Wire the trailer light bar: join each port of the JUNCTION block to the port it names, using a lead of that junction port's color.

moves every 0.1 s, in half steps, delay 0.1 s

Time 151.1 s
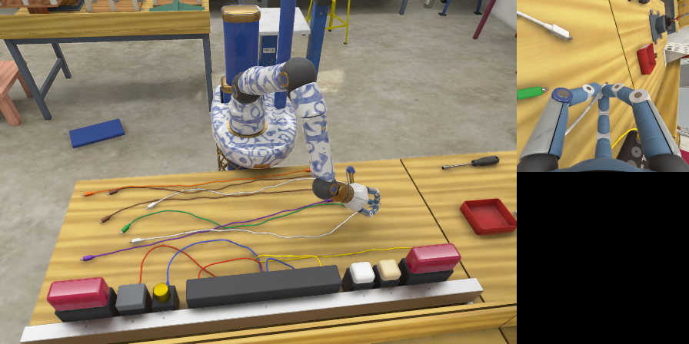C546 R599727438579557523552458426006t500487646i506504643m489508646e528622463

R408496463499536498500
R408498463499538498500
R408498463499538498500e462482501
R408498463499536498500e467486502
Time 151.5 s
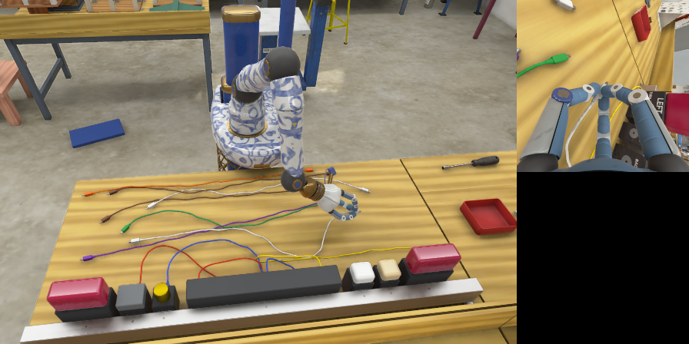C546 R577725428583556496525457413005t500487646i505503643m489508646e515615464

R410498463499536498500e466490500
R409498461499538498500
R410498463499538498500
R410498463499538496500
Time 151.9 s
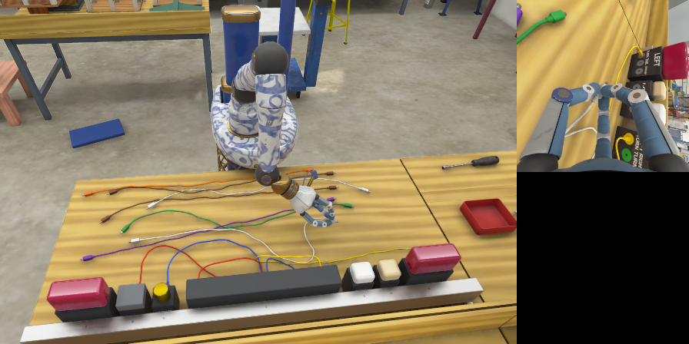C546 R559725420580555475502456410005t500487646i505503643m489508646e509613463

R412498462499538496500
R412498462499538498500
R412496462499538498500e478498499
R412496462497538499500e482500498
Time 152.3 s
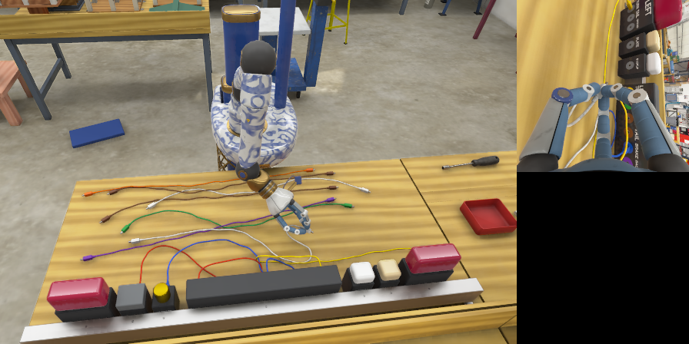C546 R539724411571553453476456414005t500487646i505503643m489508646e501612463

R412498462497538499500t500506497e480502499
R412498462499538498500t500507497i498499499m506492496e480502497
R412496462499538498500t500506497i500500499m505493496e482502496
R412496462497538497500t500507497i498499499m506492496e483504495
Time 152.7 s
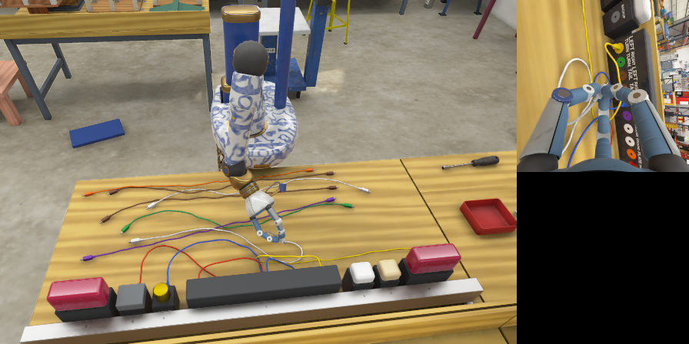C546 R519724402555552434452455425005t500487646i505503643m489508646e497613462

R412498462497538497500t500508496i497499498m508491494e485506495
R415500459499538498500t500509495i496498497m510490493
R418502455499540498500t500510495i495497497m511489492
R424510449497540499500t500511494i494496496m513488491
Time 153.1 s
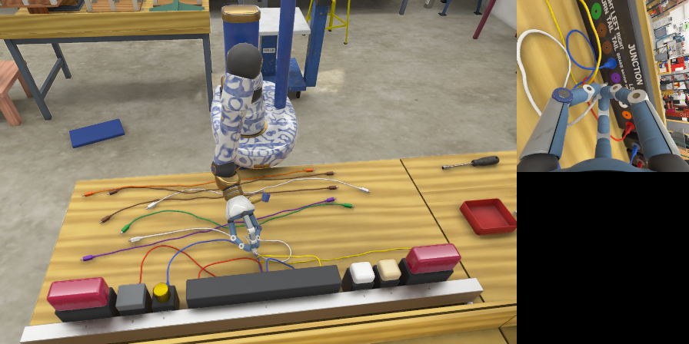C546 R499723392535550421432456442004t500488646i503502642m489508646e493614461

R430518442497536499500t500512494i494496496m513487491
R448524444499528498500
R467524455500518500500
R487514475500508500500
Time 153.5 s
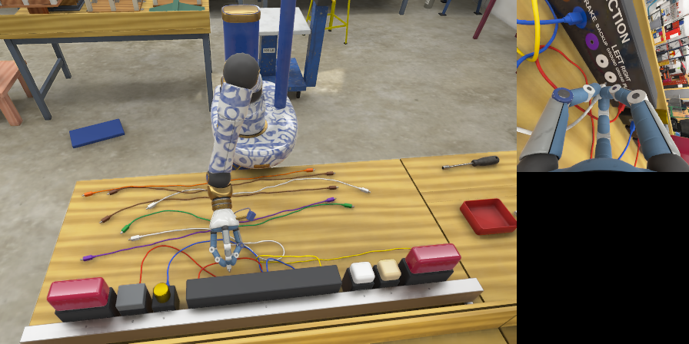C546 R483727380514549414418457462003t500488646i503502642m489508646e491619457

R497504492
Rt500510495i497498498m511488492
R502500499t500508496i500499500m508490494
hold
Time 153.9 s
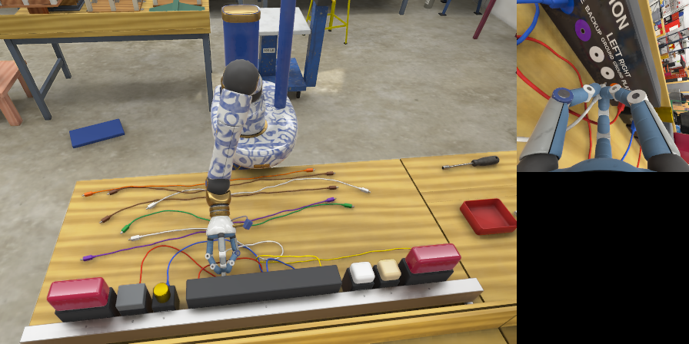C546 R481729377511549413417457465003t500488646i503502642m489508646e491622455

hold
Ri499499499
hold
R501500497500502500500
R508498487507504502500
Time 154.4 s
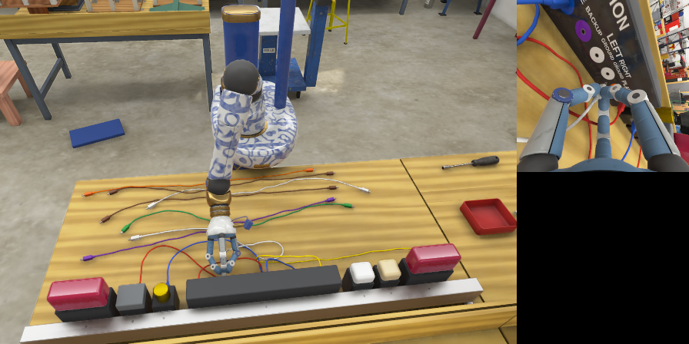C546 R481729377511549413417457465003t500488646i503502642m489508646e491622455

R517498477516506503500
R514498480t500509496i498499499m509488493
R505498485t500510495i497498498m511487492
R500498489t500508496i499499499m508489494e508502497
